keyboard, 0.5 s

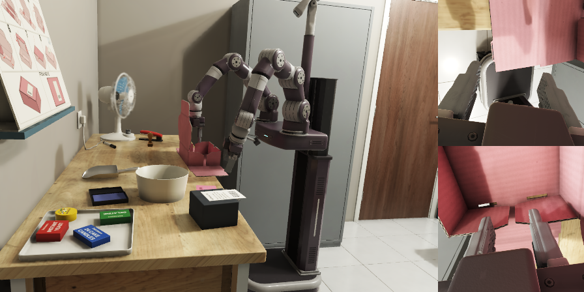R -109 339 1760, 2 100 1, -96 3 -28, 43. L 58 368 1415, -23 91 35, -4 -37 93, 70. Base. Camera 1281, 1 20 98, 100 -6 0

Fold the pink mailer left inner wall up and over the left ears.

R> s1 z2 L> d12 f74 s51 i9 q12 j1
